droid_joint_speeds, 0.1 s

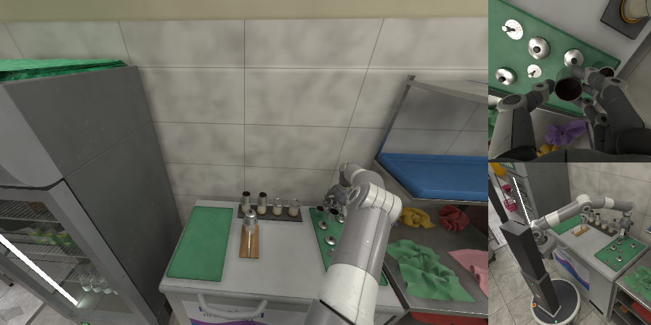R joints 50 62 18 54 -38 75 -60, 612 -488 137, 3 0 -100, 100 7 3, 47, tips 0 -38 176, 30 12 179, 0 33 178, -30 15 179. Torso joints 870. Base. Camera 27 138 900, 83 -17 -53, -20 -98 0

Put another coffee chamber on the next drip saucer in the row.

[-0.28, -0.20, 0.00, 0.18, 0.03, 0.02, 0.30, 0.79, 0.000, 0.000, 0.000, 0.000, 0.000, 0.000, 0.000, 0.000, 0.000, 0.000, 0.000, 0.000, 0.000, 0.000, 0.000, 0.00]
